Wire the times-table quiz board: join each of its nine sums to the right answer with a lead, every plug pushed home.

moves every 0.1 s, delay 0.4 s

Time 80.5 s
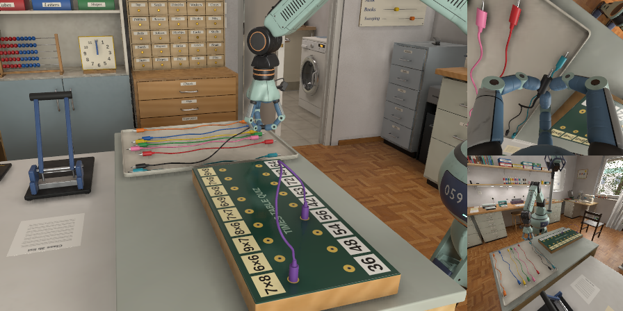C522 R521587516500600500523500403015t500483633i514508632m488508632e583474478

R459448473500503501500
R460449470501502507500
R462453465502502512500
R465460456502503514500
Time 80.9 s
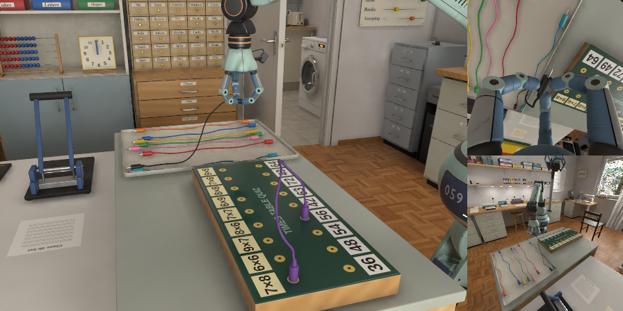C522 R504565504500600501519501402015t500483633i514508632m487507631e580473470

R467469447501503513500
R472479440500502510500m500498500
R478488435498502508500
R485493431497502505500
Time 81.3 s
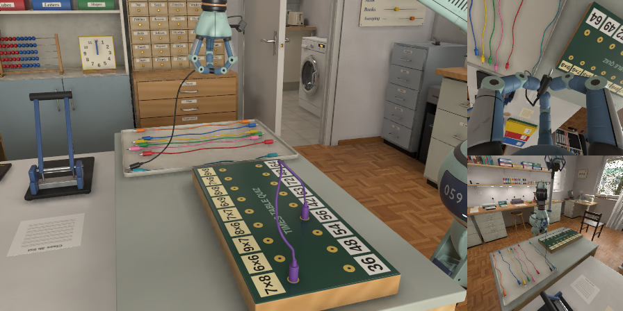C522 R486542491491600503515504401015t500483633i514508632m487507631e576476464

R492495430496502503500
R500497432496502500500
R507498434496502497500
R512499434496502496500
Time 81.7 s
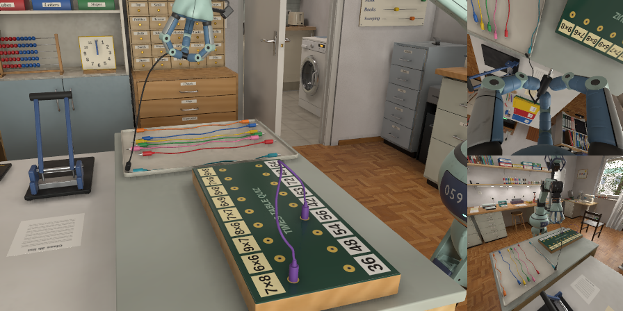C522 R474532465476597504510506401015t500483633i514508632m487507631e576473452

R515500434497502496500
R516500435497502496500
R516500434497502497500
R516500435497502498500
